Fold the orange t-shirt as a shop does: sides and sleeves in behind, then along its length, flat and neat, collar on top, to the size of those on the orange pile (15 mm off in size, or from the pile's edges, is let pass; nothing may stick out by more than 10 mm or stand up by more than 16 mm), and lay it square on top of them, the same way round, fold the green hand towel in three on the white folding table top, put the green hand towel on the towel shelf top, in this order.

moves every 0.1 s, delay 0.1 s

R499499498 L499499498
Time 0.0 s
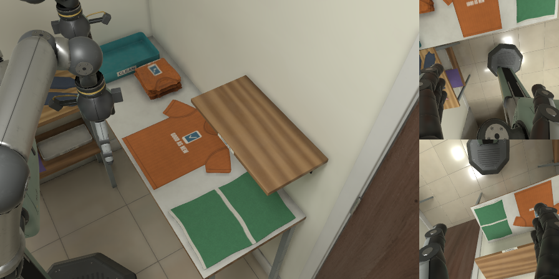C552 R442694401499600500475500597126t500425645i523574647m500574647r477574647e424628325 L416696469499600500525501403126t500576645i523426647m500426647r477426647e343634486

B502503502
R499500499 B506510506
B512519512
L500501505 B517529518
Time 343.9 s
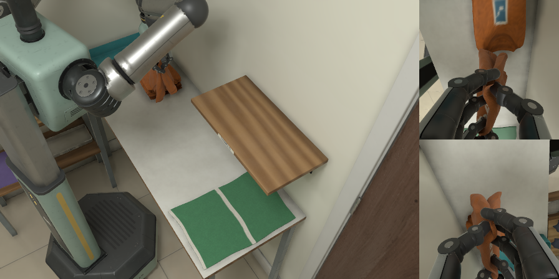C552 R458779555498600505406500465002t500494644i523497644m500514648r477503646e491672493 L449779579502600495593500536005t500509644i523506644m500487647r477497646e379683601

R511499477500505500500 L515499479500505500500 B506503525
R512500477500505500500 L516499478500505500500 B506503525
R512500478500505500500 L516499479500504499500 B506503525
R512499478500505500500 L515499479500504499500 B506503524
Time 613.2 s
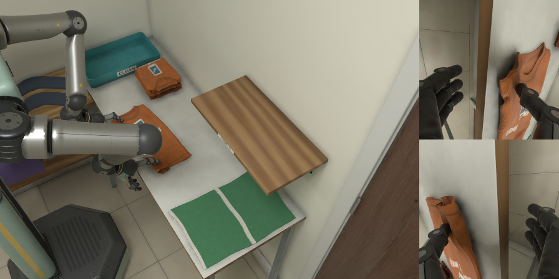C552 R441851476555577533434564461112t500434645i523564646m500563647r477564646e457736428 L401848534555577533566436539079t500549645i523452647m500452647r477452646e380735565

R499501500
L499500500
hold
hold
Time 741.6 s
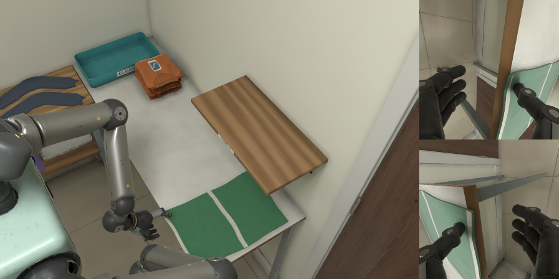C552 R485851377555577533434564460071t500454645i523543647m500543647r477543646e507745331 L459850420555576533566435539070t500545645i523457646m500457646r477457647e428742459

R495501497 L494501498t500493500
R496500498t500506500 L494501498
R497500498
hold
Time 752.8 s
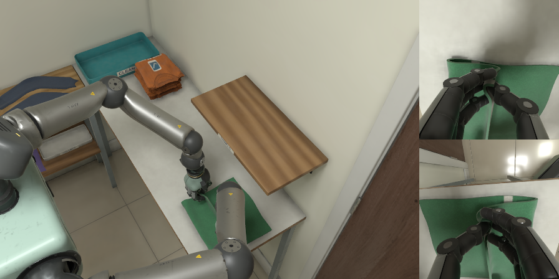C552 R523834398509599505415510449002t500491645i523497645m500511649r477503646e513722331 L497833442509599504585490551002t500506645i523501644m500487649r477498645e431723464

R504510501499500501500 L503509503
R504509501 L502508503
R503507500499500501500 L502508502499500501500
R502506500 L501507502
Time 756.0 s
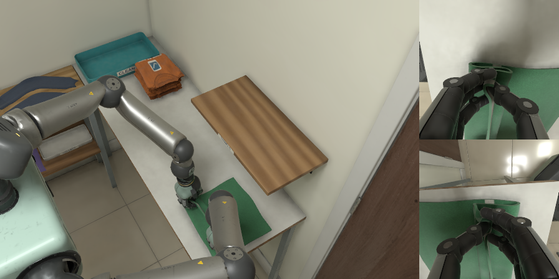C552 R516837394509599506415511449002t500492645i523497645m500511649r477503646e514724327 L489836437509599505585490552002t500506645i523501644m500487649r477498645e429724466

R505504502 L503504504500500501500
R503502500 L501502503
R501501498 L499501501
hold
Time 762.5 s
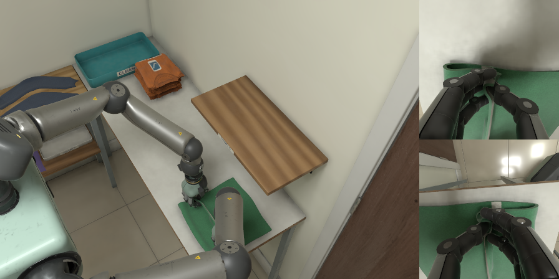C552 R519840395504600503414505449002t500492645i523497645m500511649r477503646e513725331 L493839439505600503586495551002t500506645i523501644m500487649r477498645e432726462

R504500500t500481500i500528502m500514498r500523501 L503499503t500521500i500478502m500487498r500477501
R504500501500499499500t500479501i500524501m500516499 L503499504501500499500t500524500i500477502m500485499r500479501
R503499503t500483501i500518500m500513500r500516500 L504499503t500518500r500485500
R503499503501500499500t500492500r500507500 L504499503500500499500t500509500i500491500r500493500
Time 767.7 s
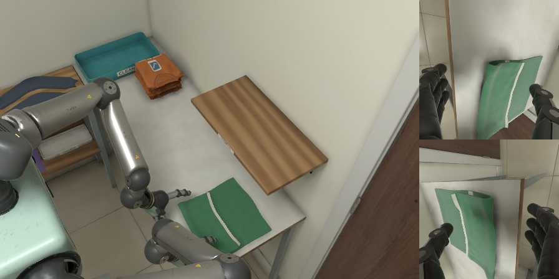C552 R495834383551581530431559458112t500435645i523564647m500564646r477564647e513731326 L472833427550581530570442542124t500572645i523430647m500430647r477430647e423729469

R498511499501500498500 L497512498502500497500
R499511499501500498500 L498512498502500497500
R499511499502500497500 L498512498
R499509500 L498511499501500498500
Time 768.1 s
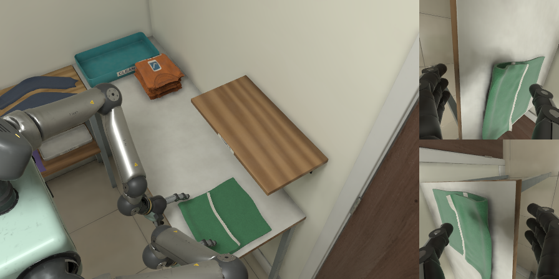C552 R495839383554578532433563460112t500435645i523564647m500564646r477564647e512734328 L471838427553578532567438540124t500572645i523430647m500430647r477430647e424733467

R499508499501500498500 L499509499501500498500
R499504499 L500505499
R499501499
hold
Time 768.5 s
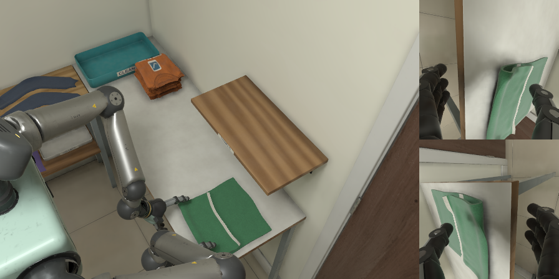C552 R495842383556576533435565461112t500435645i523564647m500564646r477564647e510736329 L471842427555577533566436540124t500572645i523430647m500430647r477430647e426734465

hold
R499501500 L499501500
R499504500 L499503500
R499505500 L499505499
R498506500 L499506499500501499500
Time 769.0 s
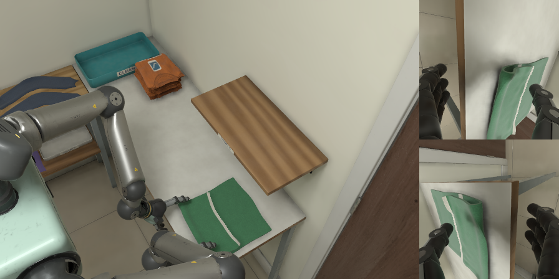C552 R495843383556576533435565461112t500435645i523564647m500564646r477564647e510736330 L471843427555577533566436540124t500572645i523430647m500430647r477430647e426734465

R499507500 L500507499
R499508500500500501500 L500507500
R499508500 L499508499
R499507500e499501502 L499508499e499507498
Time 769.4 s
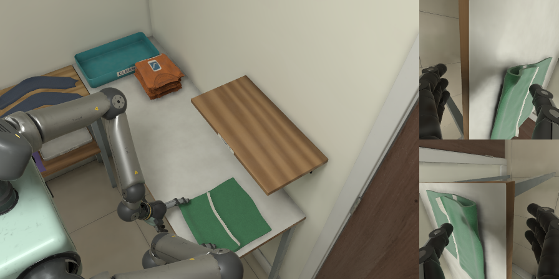C552 R495846384555577533434564461112t500435645i523564647m500564646r477564647e509736332 L471846427555577533566436539124t500572645i523430647m500430647r477430647e428734463

R499508499e499504499 L499508500e496508500
R499508499e499504499 L499508500e497507500
R499507500e498502502 L499507499e499505499
R499506500e498501504 L499506500e498505499
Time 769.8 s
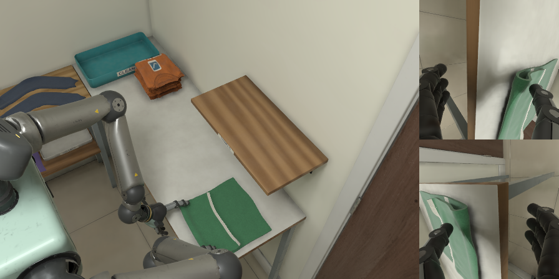C552 R495850384555577533434564461112t500435645i523564647m500564646r477564647e509738332 L471850427555577533566436540124t500572645i523430647m500430647r477430647e427737462

R499505500e499501502 L499505500e498505500
R499505500e500502499 L499505499e498505500
Re500501498 Le499503500
hold
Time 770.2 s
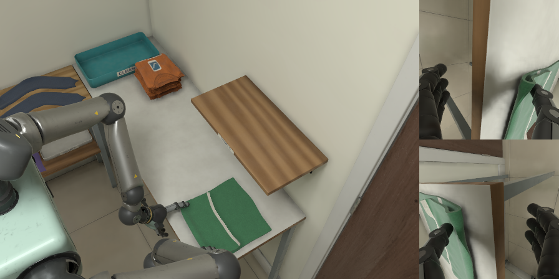C552 R495853384555577533434564460112t500435645i523564647m500564646r477564647e508740333 L471853427555577533566436540124t500572645i523430647m500430647r477430647e426740463

hold
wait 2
R499500499 L499500500
L499501500
Lt500499500
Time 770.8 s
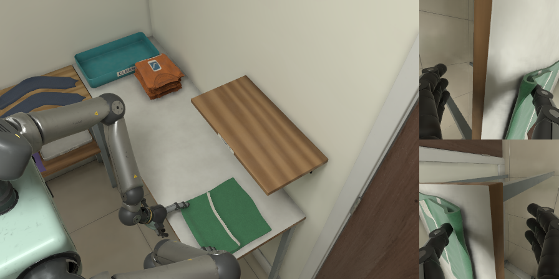C552 R495853384555577533434564460112t500435645i523564647m500564646r477564647e508740333 L471853427555577533566436540124t500572645i523430647m500430647r477430647e426740462

R500500500 L500501499
hold
Lt500499500
R499500499
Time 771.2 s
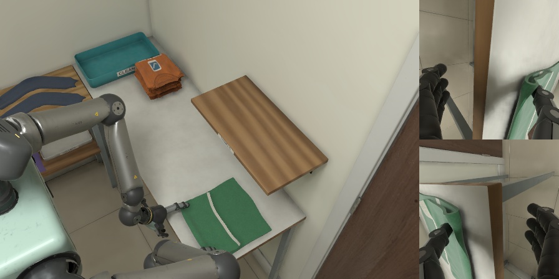C552 R495853384555577533434564460112t500435645i523564647m500564646r477564647e508740333 L471854427555577533566436540125t500572645i523430647m500430647r477430647e426740462

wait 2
R500500500 Lt500498501
L499500500
hold
Lt500497501
Rt500500499
hold
R499500500 L499501499t500497501
R498501499
R497500498 L497500498
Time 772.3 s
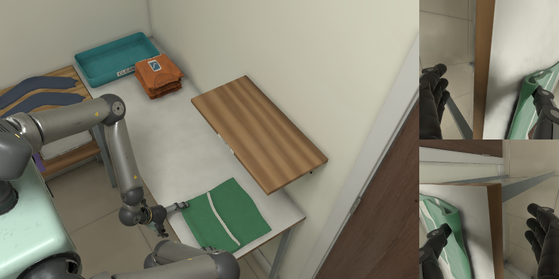C552 R495854384555577533434564460113t500434644i523564647m500564646r477564647e508740333 L471854427556576533566436539125t500572645i523430647m500430647r477430647e427740462

R496499497t500501501 L495500497t500496501
R495500497 L494500496
R495500497 L494501496
R495500497t500502501 L494501496
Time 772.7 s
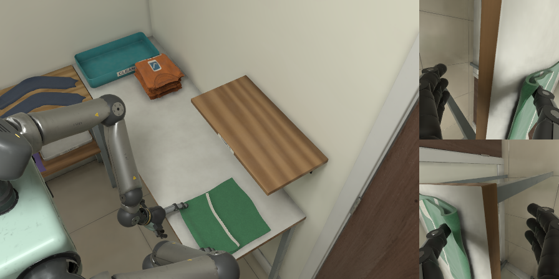C552 R494854383555577533434564460114t500433644i523564647m500564646r477564647e508741333 L469854426556576533565435539125t500572644i523430647m500430647r477430647e426740462

R494500496 L493500496t500496502
R493500496 L493500496t500495502
R493500496t500503501 L493501496
R494500496 L492501495
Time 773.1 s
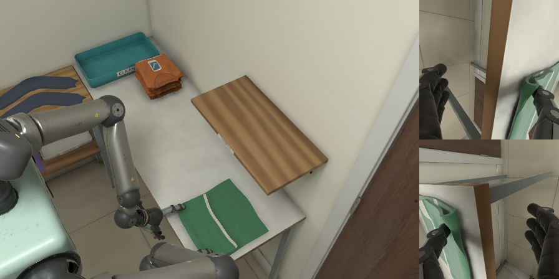C552 R491854382555577533434564460114t500433645i523564647m500564646r477564647e507742332 L467854425556576533565435539125t500573645i523430647m500430647r477430647e426741462

R494500496 L491501494
R493500495t500504501 L491501495t500494502
R492500495 L491500495
R492500496 L491501495
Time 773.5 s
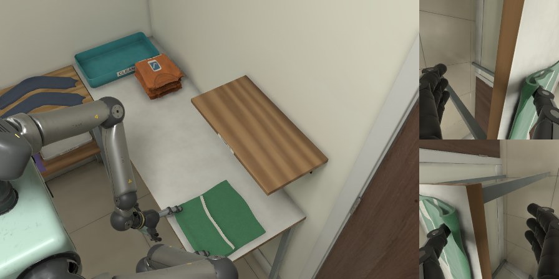C552 R489854380555577533434564461114t500433645i523564647m500564646r477564647e507744331 L464854423556576533565435539125t500573645i523430647m500430647r477430647e426743462

R493500496 L492501495
R493500496t500505501 L491501494t500494502
R493500496 L491501494
R492500495 L491501495t500493502
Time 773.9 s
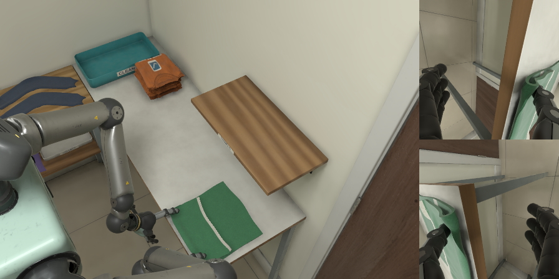C552 R486854378555576533435564460114t500433645i523564647m500564646r477564647e506746330 L461854421556576533565435539125t500573645i523430647m500430647r477430647e425744461

R493500495 L491501496
R494500496 L491501496
R494500496t500505501 L492501495
R493500496 L492501495
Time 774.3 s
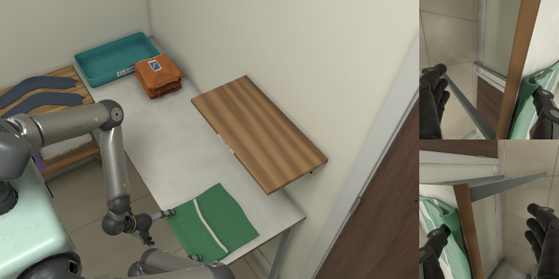C552 R484854377555576533434564461113t500434645i523564647m500564646r477564647e506748328 L458854419556576533565435539125t500572645i523430647m500430647r477430647e424745461

R494500496 L492501496500500501500t500493502
R494500496 L493501496
R495500497 L494501496
R495500497t500505501 L494501497
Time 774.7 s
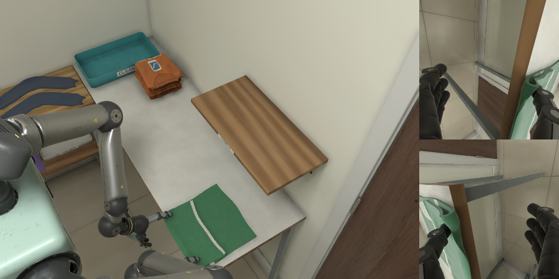C552 R481854375555576533435564461113t500434645i523564647m500564646r477564647e505750327 L455854417556576533565435539124t500572645i523430647m500430647r477430647e423747461

R495500498t500505501 L494501497
R496500498t500505501 L494501497t500493503
Rt500505501
R499501499t500505502
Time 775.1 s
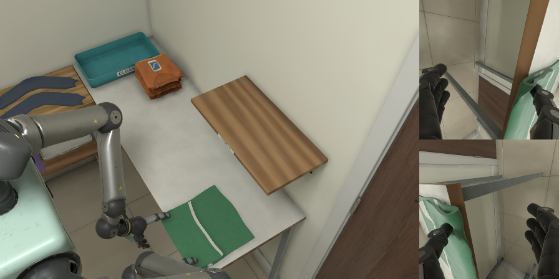C552 R479854375555576533434564461112t500434645i523564647m500564646r477564647e505751326 L454854416556576533565435539124t500572645i523430647m500430647r477430647e423748461

Lt500492502
hold
hold
R499498499 L497499499
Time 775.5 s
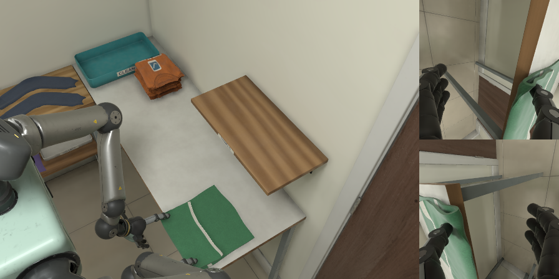C552 R479854374555576533435565461112t500434645i523564647m500564646r477564647e505751326 L453854416556576533565435539124t500572645i523430647m500430647r477430647e423748461

R498495499t500505501 L496496498
hold
L498498499t500495501
R500498500t500501500 L499499500500500500500t500497501
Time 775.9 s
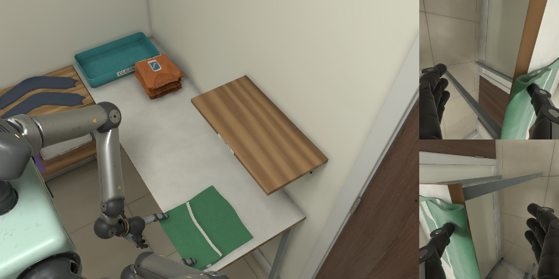C552 R479853374555577533434564460110t500437646i523564647m500564646r477564647e505752324 L453853416556576533565435539121t500568646i523430647m500430647r477430647e422748461

L499500500
Rt500500499 Lt500499500
Rt500499499 Lt500501500
R499500500t500498499
Lt500502500
R499501500t500498499 Lt500502499
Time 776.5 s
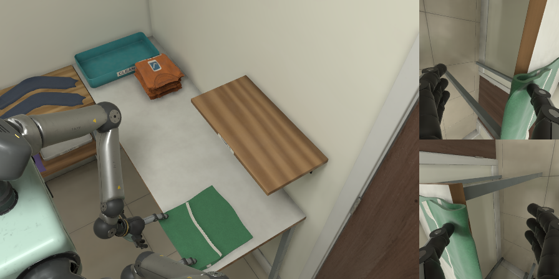C552 R479853374555577533434564460110t500437645i523564647m500564646r477564647e505751324 L452853416556576533565435539120t500568646i523430647m500430647r477430647e422748461

Rt500498500 Lt500502499
Lt500502499
R499499500
hold
R500498500t500503500i500498499m500497500r500499499 L501498500t500497500i500502500m500503500r500502500
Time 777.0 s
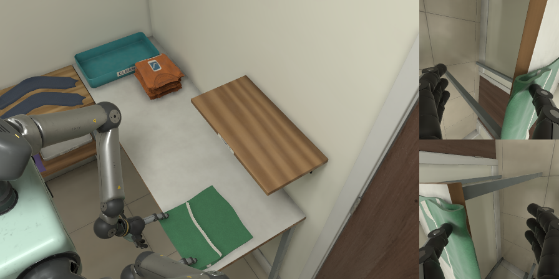C552 R479853374555577533434564461112t500434645i523564647m500564646r477564647e505752325 L452853416556576533565435539123t500571645i523430647m500430647r477430647e422748461

R503496502t500505500i500496499m500495500r500497499 L503496502t500495500i500504500m500505500r500504500
R504495503t500505500i500496500m500495500r500496500 L504495502i500504500m500505500r500504500
R503496502i500494500m500494500r500495500 L503496502t500497500i500504500m500505500r500504500
R502497501t500502500i500494500m500494500r500495500 L502497501t500498500i500504500m500505500r500504500
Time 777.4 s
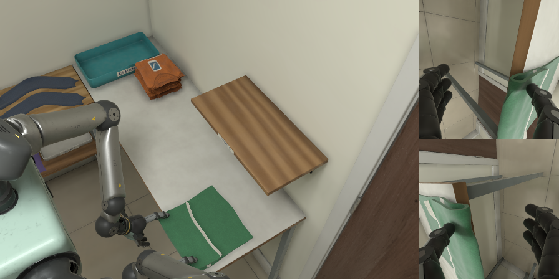C552 R480852375555577533434564460103t500439645i523560646m500559646r477561647e506751324 L454851416556576533566435539113t500566645i523435647m500436647r477435647e421747462

R502497501t500502500i500495500m500494500r500495500 L501497501t500498500i500504500m500505500r500504500
R501497501t500502500i500494500m500494500r500495500 L501497501t500497500i500504500m500505500r500503500
R501497501t500503500i500494500m500494500r500495500 L502497501t500497500i500504500m500505500r500503500
R501497500t500504500i500494500m500494500r500495500 L502497501t500497500i500504500m500505500r500503500
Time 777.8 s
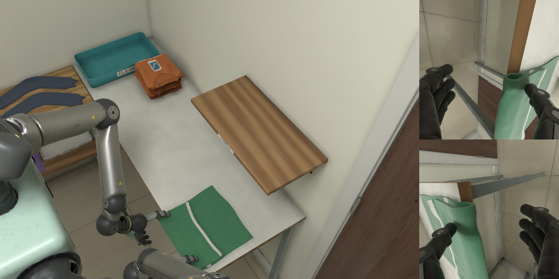C552 R481851376555577533434564460095t500441645i523554646m500553646r477555647e506750323 L454850417555576533566436539106t500564645i523439647m500441647r477439647e421747463

R502497500t500504500i500494500m500494500r500495500 L502497501t500497500i500504500m500505500r500504500
R502498501t500504500i500494500m500494500r500495500 L501497501t500496500i500504500m500505500
R501498501t500505500i500494500m500494500r500495500 L501498501t500496500i500504500m500505500r500504500
R501497501t500505500i500495500m500495500r500495500 L502498501t500496500i500504500m500505500r500504500
